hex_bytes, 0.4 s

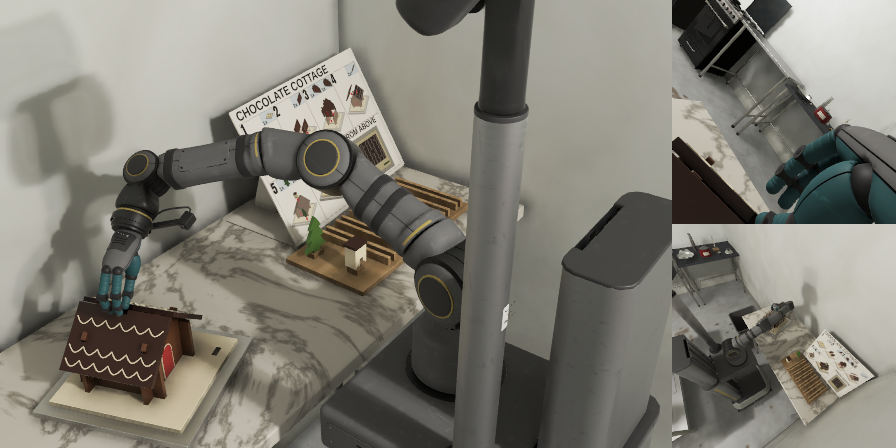R -357 787 1026, -9 95 -30, -28 -32 -91, 14, tips 12 26 104, 18 53 105, 3 51 105. Base. Camera 946, -2 53 85, 100 3 0

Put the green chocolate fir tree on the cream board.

8A271755D8377C1916D3D80F7FC80180080080080080D7FF800800800
